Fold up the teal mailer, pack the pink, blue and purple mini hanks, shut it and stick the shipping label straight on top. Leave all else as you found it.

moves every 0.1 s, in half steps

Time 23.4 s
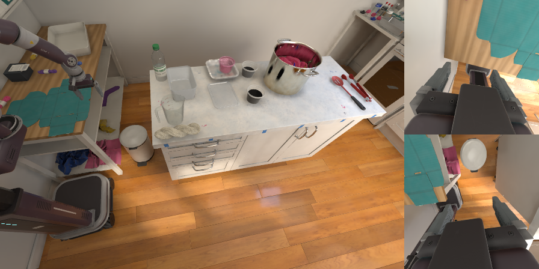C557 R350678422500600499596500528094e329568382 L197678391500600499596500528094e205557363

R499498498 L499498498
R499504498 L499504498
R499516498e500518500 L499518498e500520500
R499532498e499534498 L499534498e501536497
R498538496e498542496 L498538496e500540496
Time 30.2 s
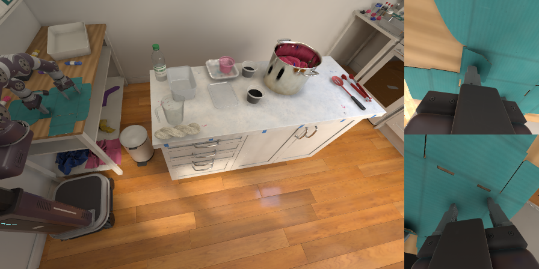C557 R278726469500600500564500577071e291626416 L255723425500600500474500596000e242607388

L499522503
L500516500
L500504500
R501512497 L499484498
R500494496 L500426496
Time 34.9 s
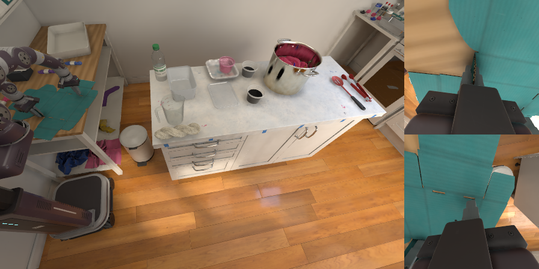C557 R291719468500600500597500523000e299617415 L245724421500600500516500599007e237605388

L468498522501538502500
L468498522501536502500
L467496525501536502500
L459498522500536500500
L449498524500538500500
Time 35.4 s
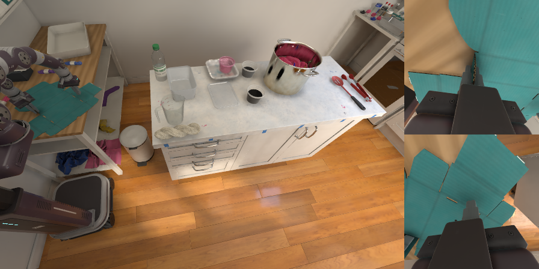C557 R291719468500600500597500523000e299617415 L235724428501600500553500585007e230607391

L446498525501538502500
L444498528503536501500
L446498532503536501500
L450498532501538502500
L458496533501536502500
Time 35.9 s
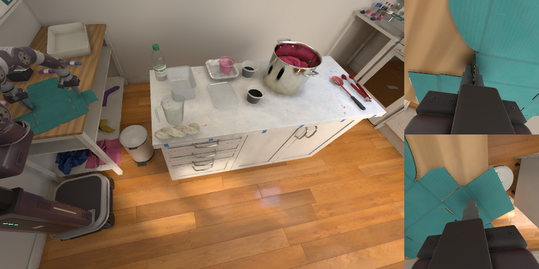C557 R291719468500600500597500523000e299617415 L222724436501600500578500563007e220611393

L465498535503536501500
L474498537503536501500
L483498536501532502500
L490498533501530502500
L493498529502528499500
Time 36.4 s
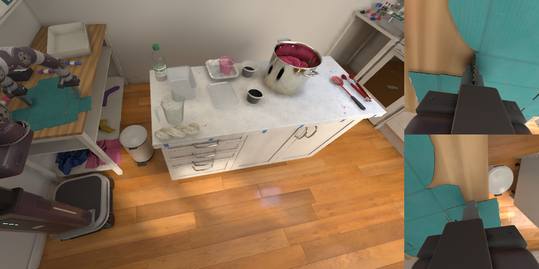C557 R291719468500600500597500523000e299617415 L216724446500600499594500534007e217618395

L496498521502520499500
L499498513503514501500
L500498506
hold
L499496498500500500500
